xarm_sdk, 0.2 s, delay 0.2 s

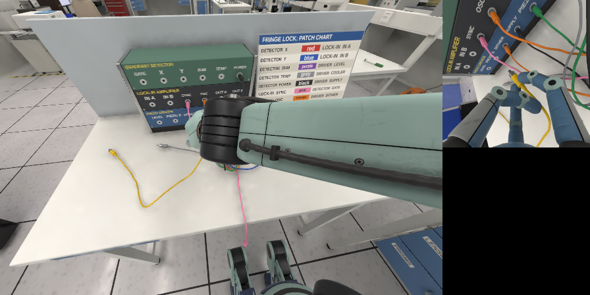R 423 214 984, 75 19 -64, -62 -16 -77, 20, tips 0 29 108, 12 5 145, -11 5 144. Base. Head -9 49. Camera 96 198 1276, 65 -10 -75, -15 -99 0
arm.set_servo_cartesian([423.4, 213.6, 983.8, -129.5, -0.3, -75.7])
arm.set_gripper_position(120)
arm.move_thumb(0.0, 29.2, 108.0)
arm.move_index(11.5, 5.0, 144.6)
arm.move_middle(-11.2, 5.3, 144.4)
base.move(0.0, 0.0, 0.0)
head.move(-8.6, 48.8)

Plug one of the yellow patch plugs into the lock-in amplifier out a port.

arm.set_servo_cartesian([423.4, 213.8, 983.8, -129.5, -0.3, -75.6])
arm.set_gripper_position(28)
arm.move_thumb(0.0, 29.3, 108.7)
arm.move_index(-0.6, 4.1, 139.1)
arm.move_middle(0.8, 5.0, 139.0)
base.move(0.0, -11.0, 0.1)
head.move(-8.8, 48.8)
